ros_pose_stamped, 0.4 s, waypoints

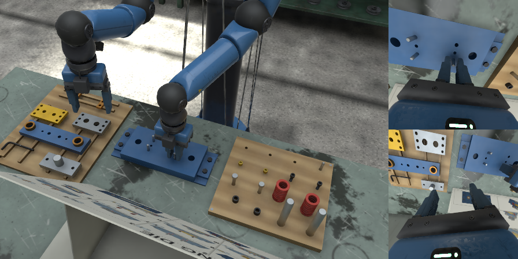R 543 -260 194, 9 0 -100, -20 98 -2, 75. L 528 -45 34, 1 0 -100, 14 99 0, 17. Base. Camera 1111 138 842, -64 -14 -75, -22 98 1
right_pose: {position: {x: 0.5426, y: -0.2603, z: 0.1937}, orientation: {x: -0.101, y: 0.994, z: -0.006, w: 0.044}}
right_gripper: {position: 0.0750}
left_pose: {position: {x: 0.5277, y: -0.0450, z: 0.0341}, orientation: {x: 0.069, y: 0.998, z: -0.001, w: 0.003}}
left_gripper: {position: 0.0175}
base: {forward: 0.0000, left: 0.0000, turn_left: 0.000}

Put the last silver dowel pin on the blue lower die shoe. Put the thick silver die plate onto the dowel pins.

right_pose: {position: {x: 0.5253, y: -0.2745, z: 0.1637}, orientation: {x: -0.240, y: 0.970, z: -0.008, w: 0.033}}
left_pose: {position: {x: 0.5233, y: -0.0255, z: 0.0641}, orientation: {x: 0.068, y: 0.998, z: 0.000, w: -0.001}}
left_gripper: {position: 0.0255}
base: {forward: -0.0006, left: 0.0001, turn_left: 0.000}
